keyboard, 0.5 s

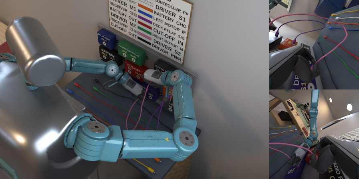R 70 1049 981, -9 90 43, -82 -31 48, 0, tips 17 36 107, 19 53 108, 7 44 68. L 34 1232 1048, 33 93 17, -78 17 60, 0, tips 19 -36 106, 19 -53 108, 6 -44 65. Base. Camera 1308, 0 74 67, 100 0 0

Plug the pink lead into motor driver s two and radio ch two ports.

L> d7 w11
